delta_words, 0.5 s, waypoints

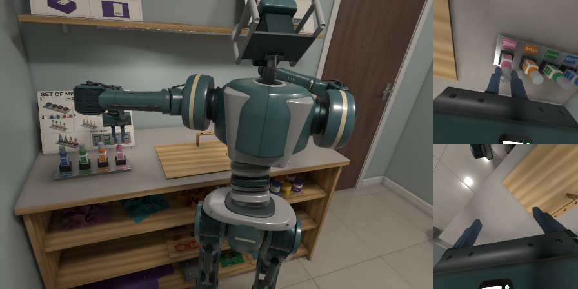R 229 407 1161, 0 100 0, -99 0 17, 110. L -391 528 1047, -1 100 1, -93 0 -37, 21. Base. Camera 663, 3 44 90, 100 -8 0

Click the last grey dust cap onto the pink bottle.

L down 10 close 21 B500500500
